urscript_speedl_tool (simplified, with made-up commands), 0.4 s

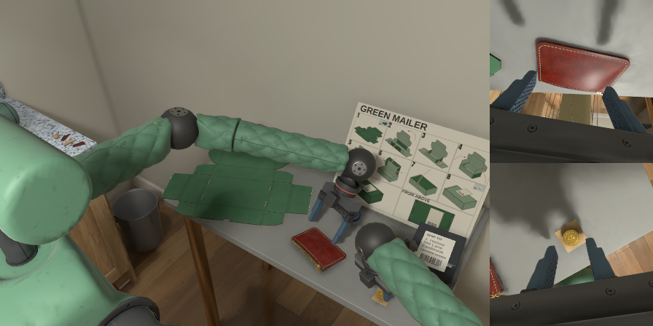R 264 963 666, 18 98 11, 53 0 -85, 40. L 154 949 866, -45 85 -28, 53 0 -85, 92. Base. Camera 1007, -5 63 78, 100 7 0

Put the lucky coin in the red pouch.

right: speedl(in_tool([-0.009, 0.000, 0.045, 0.02, 0.00, -0.07]), a=5)
right: rq_move(162)
left: speedl(in_tool([0.000, 0.000, 0.000, 0.00, 0.00, 0.00]), a=5)
left: rq_move(42)
set_base([0.000, 0.000, 0.000])
